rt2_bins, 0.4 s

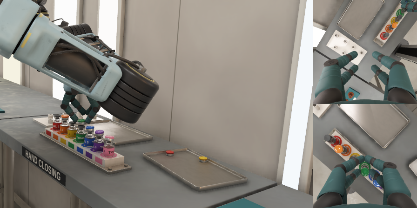R 435 6 97, 28 22 -93, 61 -79 0, 0, tips 19 -7 130, 19 6 130, -19 17 131, -19 -17 131. L 478 264 205, 12 -23 -97, -87 -50 1, 31, tips 19 24 131, 19 -24 131, -19 -24 131, -19 24 131. Base. Camera -165 -859 332, 70 69 -18, 71 -70 7

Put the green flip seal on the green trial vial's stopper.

0 128 127 122 128 128 128 255 128 128 128 128 128 128 128 128 128 128 128 128 128 128 128 128 128 128 184 128 128 128 128 128 128 128 128 128 128 128 128 128 128 128
